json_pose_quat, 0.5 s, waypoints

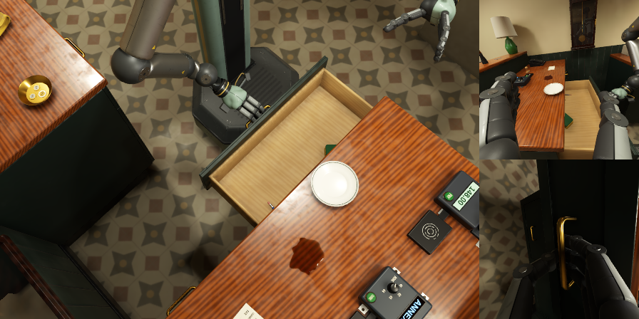R 312 -247 49, 76 24 -60, 62 0 78, 0, tips 0 -2 142, 23 9 148, 0 8 147, -23 0 144. L 571 79 422, 8 -99 -8, -98 -6 -20, 126, tips 0 76 145, 23 -74 147, 0 -74 147, -23 -74 147. Camera 747 -708 1420, -25 21 -94, 71 71 -3
{"right": {"position": [0.312, -0.247, 0.049], "rotation": [0.227, 0.595, 0.669, 0.383], "gripper": 0.000, "thumb": [0.000, -0.002, 0.142], "index": [0.023, 0.009, 0.148], "middle": [0.000, 0.008, 0.147], "ring": [-0.023, 0.000, 0.144]}, "left": {"position": [0.571, 0.079, 0.422], "rotation": [0.406, 0.486, -0.550, 0.545], "gripper": 0.126, "thumb": [0.000, 0.076, 0.145], "index": [0.023, -0.074, 0.147], "middle": [0.000, -0.074, 0.147], "ring": [-0.023, -0.074, 0.147]}}

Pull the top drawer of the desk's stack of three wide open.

{"right": {"position": [0.203, -0.246, 0.051], "rotation": [0.209, 0.580, 0.676, 0.403], "thumb": [0.000, 0.019, 0.127], "index": [0.023, -0.011, 0.137], "middle": [0.000, -0.010, 0.138], "ring": [-0.023, -0.011, 0.139]}, "left": {"position": [0.570, 0.079, 0.423], "rotation": [0.406, 0.485, -0.550, 0.545]}}
